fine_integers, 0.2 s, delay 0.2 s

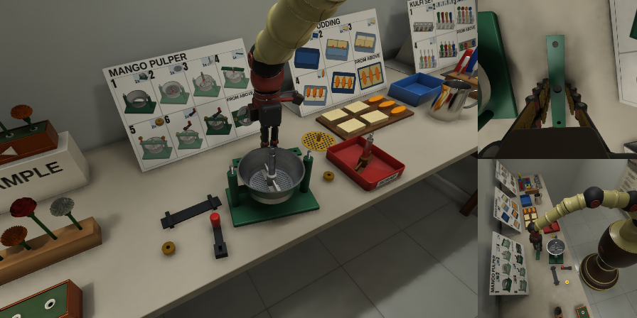R 777 -90 22, 1 0 -100, 98 -18 1, 32. Base. Camera 256 168 506, 72 -24 -65, -37 -93 -7
77701,-8952,2172,24037,20118,113,3156,0,0,0

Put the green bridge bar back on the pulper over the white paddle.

77689,-8764,2188,24036,20119,115,2170,-5,6,0
